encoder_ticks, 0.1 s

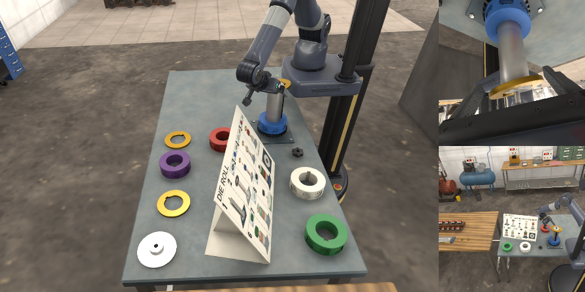R joints -52 54 73 1 101 -7, 283 288 230, -47 -58 -67, 83 -55 -10, 110. Torso joints 575. Base. Camera 495 1277 815, 0 -76 -65, -100 3 -4
1459,2666,2875,2057,3195,1964,110,575,0,0,2048

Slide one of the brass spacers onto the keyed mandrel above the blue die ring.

1476,2635,2912,2080,3163,1922,110,575,0,0,2048
